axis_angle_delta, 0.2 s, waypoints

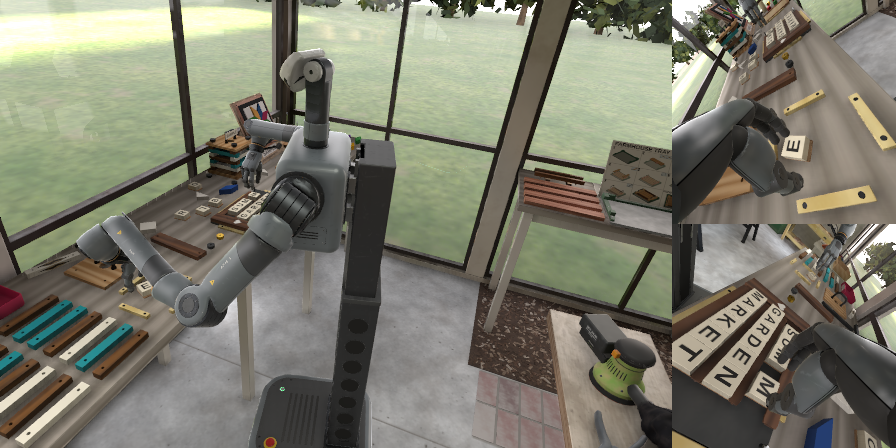R 371 -618 937, -1 -2 -100, 28 96 -2, 44, tips 17 16 124, 26 77 125, 6 77 124, -13 40 67. L 549 79 922, 0 1 -100, 5 100 1, 54, tips 17 -11 124, 27 -82 125, 6 -82 125, -13 -40 67. Base. Camera -53 1026 1744, 3 -86 -51, -99 -8 8

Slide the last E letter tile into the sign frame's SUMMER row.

right position: 0.0 0.0 0.0; rotation: -0.52 -0.84 0.13 0.1; gripper: 4.4; thumb: 0.0 0.0 0.0; index: 0.0 0.0 0.0; middle: 0.0 0.0 0.0; ring: 0.0 0.0 -0.1
left position: 0.0 -0.7 -0.2; rotation: 0.00 0.00 -1.00 9.6; gripper: 5.4; thumb: 0.0 0.0 0.0; index: 0.0 0.0 0.0; middle: 0.0 0.1 0.0; ring: 0.0 0.0 0.0
base: 0.0 0.0 0.0
